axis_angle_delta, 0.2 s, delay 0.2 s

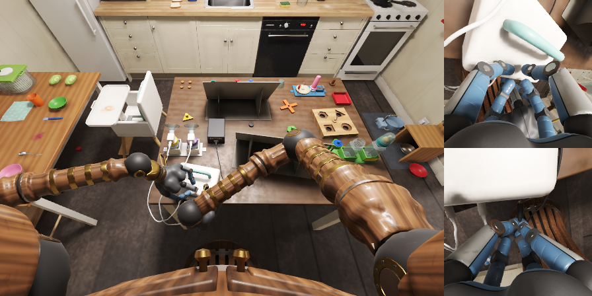R 321 92 31, 22 -4 -97, -87 -47 -17, 0, tips 0 -5 179, 5 5 182, -8 7 182, -13 -5 185. L 413 142 136, 8 -46 -88, 89 -37 27, 26, tips 0 23 179, 23 0 179, 0 -23 178, -23 0 179. Base. Head 0 57. Camera 104 3 938, 54 0 -84, 0 -100 0

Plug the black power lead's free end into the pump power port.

right position: -0.2 0.2 0.4; thumb: 0.0 1.3 -0.8; index: -2.3 -0.5 -1.3; middle: 0.8 -2.5 -1.4; ring: 2.8 0.5 -1.6
left position: 0.0 0.1 -0.7; rotation: 0.11 0.99 0.13 0.4; gripper: 2.6; thumb: 0.0 0.0 0.0; index: 3.1 -0.8 0.8; middle: 0.0 0.0 0.0; ring: 0.0 0.1 0.0
base: 0.0 0.0 0.0
head: -0.1 0.0
